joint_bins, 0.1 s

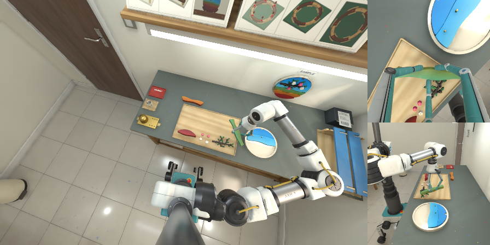R joints 104 70 -91 108 -87 94 41, 479 -312 82, 0 1 -100, -100 4 0, 39, tips 0 -24 199, 21 13 199, -25 14 200. Torso joints 247. Base. Camera 149 1 944, 35 7 -93, 18 -98 -1

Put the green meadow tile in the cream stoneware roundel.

129 134 128 128 127 128 152 35 128 128 128 128 128 128 128 128 128 128 128 128 128
